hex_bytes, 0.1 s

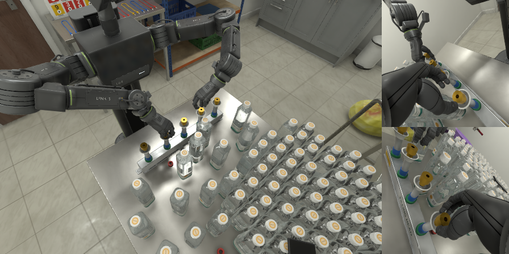R -90 657 426, -2 100 0, 95 2 -31, 24, tips 10 21 105, 21 56 105, 5 58 106, -9 36 47, -18 35 43. L 65 614 550, 0 100 0, 88 0 48, 37, tips 13 -14 105, 20 -64 106, 5 -64 105, -8 -34 55, -18 -33 50. Base. Camera 823, 2 82 57, 100 -3 0

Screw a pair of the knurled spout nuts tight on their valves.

7F97FF7FE7F580073696F8077A97F27FE8477FF8018327F48027FD8117FC80080D7FE7FB80080080080089F800800800800800800800800800800800800800800800800800800
